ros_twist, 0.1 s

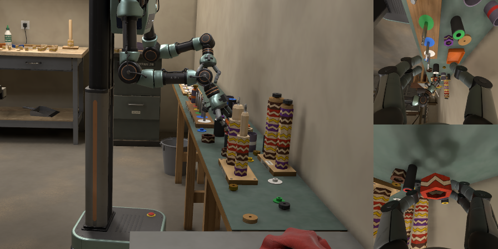R 517 -351 91, 51 -27 -82, 46 89 -1, 49, tips 0 -33 145, 12 34 146, -12 34 147. L 416 203 195, 7 -57 -82, 99 12 0, 55, tips 0 37 145, 12 -35 146, -12 -35 146. Base. Camera 411 -2380 594, -4 97 -24, 100 5 5

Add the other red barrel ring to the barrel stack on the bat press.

right_twist: {linear: {x: 0.002, y: -0.085, z: 0.178}, angular: {x: -0.07, y: 0.03, z: -0.73}}
right_gripper: {position: 0.034}
right_thumb: {thumb_x: 0.000, thumb_y: 0.000, thumb_z: 0.000}
right_index: {index_x: 0.000, index_y: 0.000, index_z: 0.000}
right_middle: {middle_x: 0.000, middle_y: 0.000, middle_z: 0.000}
left_twist: {linear: {x: 0.000, y: 0.000, z: 0.000}, angular: {x: 0.00, y: 0.00, z: 0.00}}
left_gripper: {position: 0.055}
left_thumb: {thumb_x: 0.000, thumb_y: 0.000, thumb_z: 0.000}
left_index: {index_x: 0.000, index_y: 0.000, index_z: 0.000}
left_middle: {middle_x: 0.000, middle_y: 0.000, middle_z: 0.000}
cmd_vel: {linear: {x: 0.000, y: 0.000}, angular: {z: 0.00}}
